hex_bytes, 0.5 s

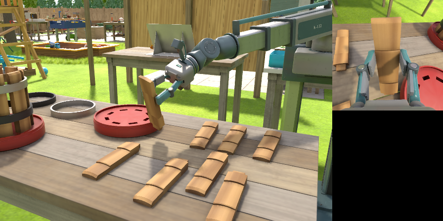R -34 216 785, -67 41 -61, -73 -22 65, 43. Base. Camera 372, 0 32 95, 100 0 0

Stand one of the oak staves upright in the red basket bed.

8D88E185E471AA289CA62800800800
